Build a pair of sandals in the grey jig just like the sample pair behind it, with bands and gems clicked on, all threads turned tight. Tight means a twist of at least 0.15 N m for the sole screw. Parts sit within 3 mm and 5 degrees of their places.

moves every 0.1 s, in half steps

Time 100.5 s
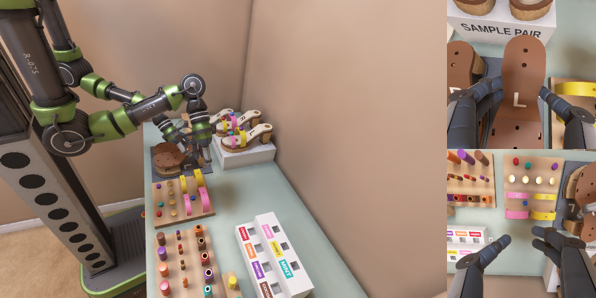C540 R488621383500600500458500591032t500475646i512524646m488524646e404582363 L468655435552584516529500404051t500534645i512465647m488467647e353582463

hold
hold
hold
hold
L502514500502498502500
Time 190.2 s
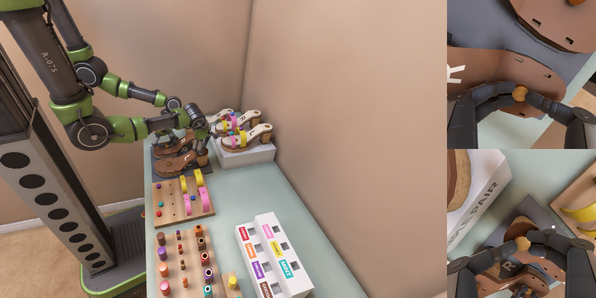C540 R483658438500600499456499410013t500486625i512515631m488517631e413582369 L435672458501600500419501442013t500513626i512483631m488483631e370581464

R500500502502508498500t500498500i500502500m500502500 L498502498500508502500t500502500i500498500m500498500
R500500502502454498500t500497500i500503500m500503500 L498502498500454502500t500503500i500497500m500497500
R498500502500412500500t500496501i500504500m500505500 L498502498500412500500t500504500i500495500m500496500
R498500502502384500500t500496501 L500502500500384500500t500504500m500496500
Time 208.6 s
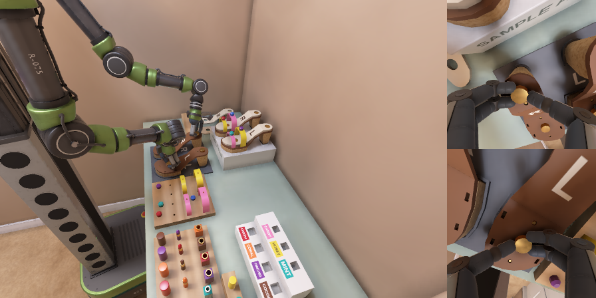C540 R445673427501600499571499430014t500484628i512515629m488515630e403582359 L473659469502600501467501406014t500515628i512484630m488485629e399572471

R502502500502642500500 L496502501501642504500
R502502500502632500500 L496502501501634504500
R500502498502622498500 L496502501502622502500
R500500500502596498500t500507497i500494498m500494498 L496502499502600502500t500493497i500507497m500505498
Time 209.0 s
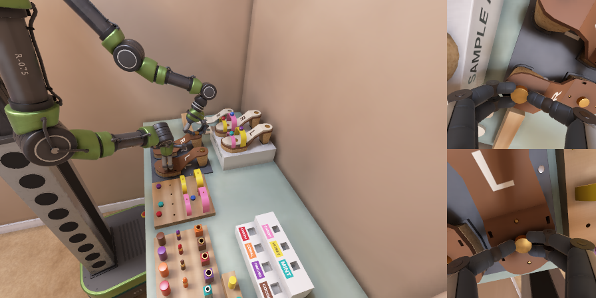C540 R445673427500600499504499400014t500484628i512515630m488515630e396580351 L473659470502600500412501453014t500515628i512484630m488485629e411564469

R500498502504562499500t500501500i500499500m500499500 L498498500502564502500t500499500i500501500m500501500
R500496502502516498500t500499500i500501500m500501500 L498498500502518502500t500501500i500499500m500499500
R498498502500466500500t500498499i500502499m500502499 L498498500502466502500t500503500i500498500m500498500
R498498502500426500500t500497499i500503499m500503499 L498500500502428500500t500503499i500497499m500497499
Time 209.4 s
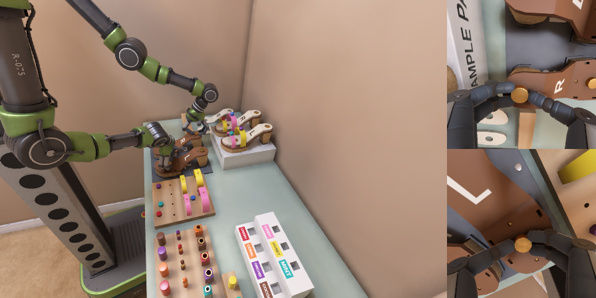C540 R446672427500600500484500401018t500482628i512517630m488518630e396580348 L473658469501600500404500472018t500518628i512482631m488483630e413563468

R498500502500396500500t500497499i500503499m500503499 L498500500502396500500t500503499i500497499m500497499
R496500501502376500500 L498502500500376500500
R496502501502364500500t500498501i500503501m500502501 L500500498498364500500m500498500
R496500501502358500500m500502501 L500502498498360500500t500502501i500499501m500498501
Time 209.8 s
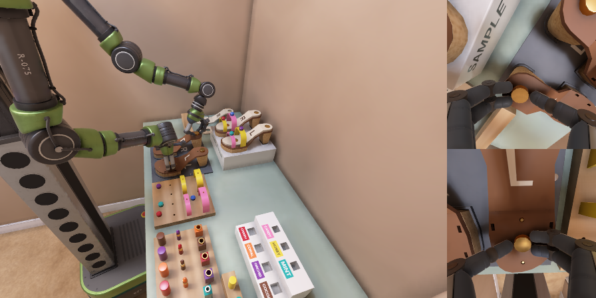C540 R445672427501600499545499410024t500479628i512520630m488520630e399581355 L473658469500600501439501421024t500521627i512479630m488480629e406568470

R498500500502356500500t500498502 L500500498498358500500t500502502
R498500498500356502500 L498502500498356500500
R498500498498356502500 L498500500498356498500t500501501
R498500498498356502500 L498502500498356498500
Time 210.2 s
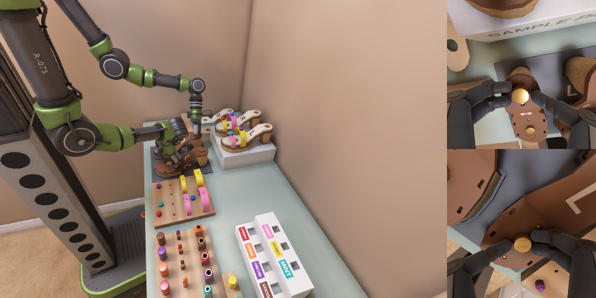C540 R445672427501600501595499469027t500477630i512521630m488522630e407582364 L473658469500600501513501401027t500522629i512478631m488479630e391575470

R498502498498356500500 L498502500500356498500
R498504498498356500500t500502500i500499500m500499500 L498504500500356498500t500499501i500502500m500501501
R498504498498362500500t500505500i500495500m500495500 L500504500498362498500t500496501i500505500m500504501
R498504498498372502500t500505500 L500506500498372498500t500496500i500505500m500505500
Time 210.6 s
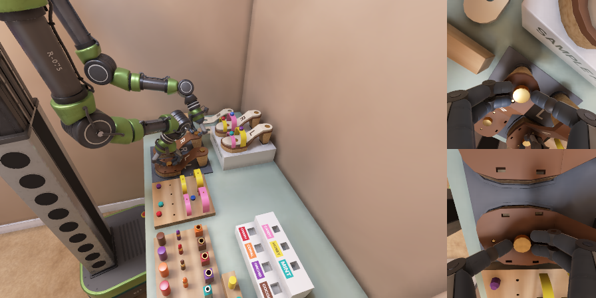C540 R445672427501600501589498546024t500479629i512520630m488520630e413582371 L473658470499600501580501440024t500521629i512480631m488480631e378579466

R498504498498390502500t500505500i500495500m500495500 L500506500501390496500i500505500m500505500
R500504500498426502500t500499500i500495500m500495500 L500506500500426498500t500499500i500501500m500501500
R500504500498460500500t500503498i500498499m500498499 Lt500494497i500504498m500504498
Rt500509495i500495497m500494497 Lt500489493i500508495m500507495
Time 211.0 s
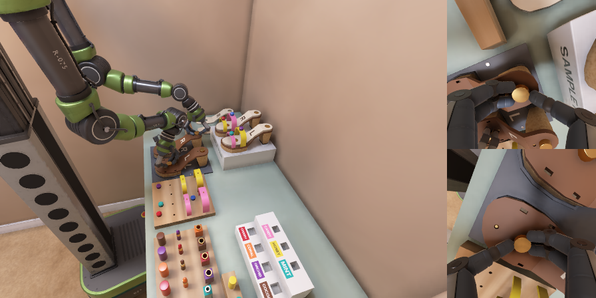C540 R445672427500600500557500582017t500481629i512516631m488516631e414581374 L474659470500600499599500484018t500518629i512483631m488484631e373581464

Rt500515491i500491495m500491495 Lt500487492i500510494m500509495
Rm500491495 L498502500502500500500t500490495i500509496m500507497
Rt500514492i500490495m500490495 Lt500490495i500510496m500507497
Rt500513493i500491496
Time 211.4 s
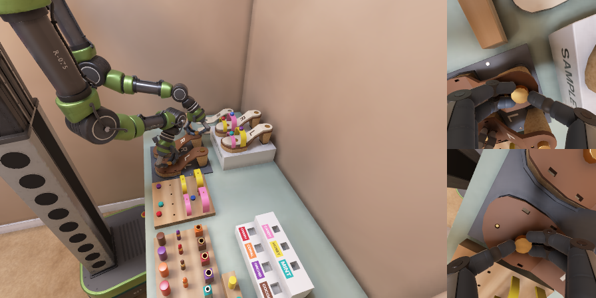C540 R445673426500600500555500584014t500484628i512515629m488516630e414581374 L474659470500600500599500486015t500516627i512484630m488485629e373581464

R500502500500502500500 Lt500489495m500508497
R500502502500526500500 L498502500500526500500t500489494i500510495
R500502502500560500500 L498502498500560500500i500511495m500508496
R500502502500594500500 L498504500500594500500t500488494
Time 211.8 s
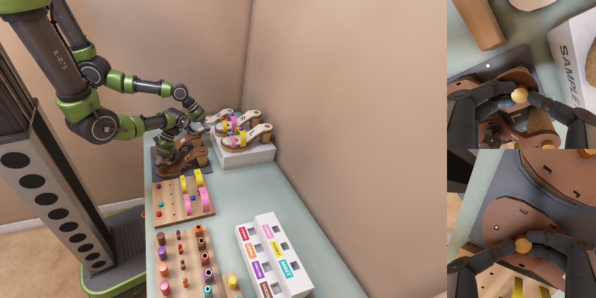C540 R445673427500600500564500577014t500484628i512515629m488516630e414581374 L473659470500600500597500475014t500516627i512484630m488486629e374580465

R500502502502618500500 L498504498500618500500m500508496
R500502502502634500500 L498504498500632500500
R500502502502642502500 L498502498498642500500
R500502502500646502500 L498502500498644500500
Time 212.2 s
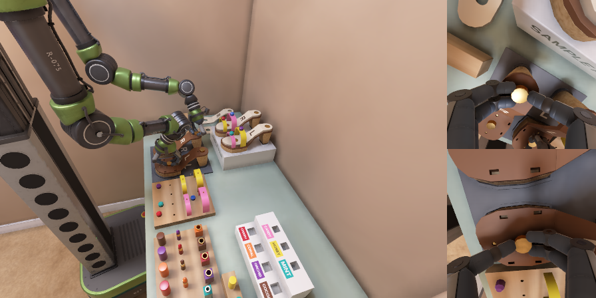C540 R445673427501600500598499520014t500484628i512515629m488516630e412582369 L473659469500600502560501420014t500516627i512484630m488486629e382578467

R500502502502646502500 L498502500498646500500
R500502502502646502500 L498502500498644502500
R502502502502646500500 L496502499500644502500
R502502500502646502500 L496502499499644504500
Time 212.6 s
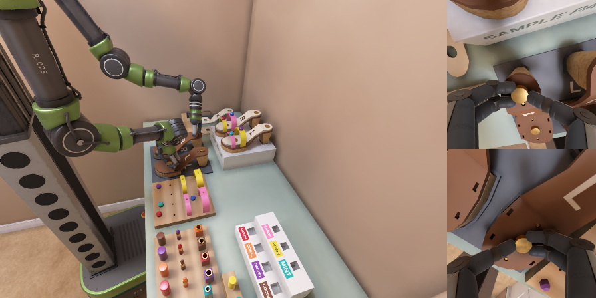C540 R445673427501600500583499444014t500484628i512515629m488516630e405582361 L473659469501600501485501401014t500516627i512484630m488486629e396573470

R502502500502646500500 L496502501499646504500
R502502500502642500500 L496502499499642504500
R500502500502632498500 L496502499502632502500
R500502500502620498500 L498502500502620502500
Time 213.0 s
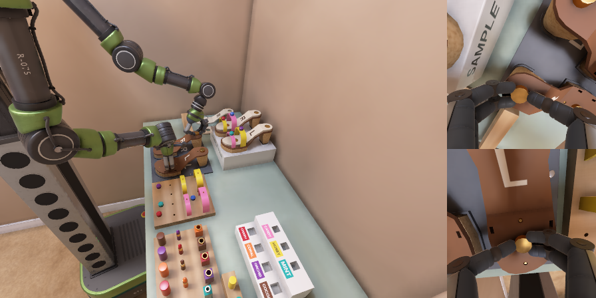C540 R445673427500600499519499402014t500484628i512515630m488516630e397580352 L473659470501600500420501440014t500516627i512483630m488485629e409565470

R500500500504594499500t500506497i500495498m500494498 L498500500502596502500t500494497i500506497m500505498
R500498502504558499500t500499500i500499500m500499500 L498498500502562502500t500501500i500501500m500501500
R498496500502510500500t500499500i500501500m500501500 L496498499502512502500t500502500i500499500m500499500
R498498502500460500500t500498500i500503500m500503500 L498498500502462500500t500502500i500498500m500497500
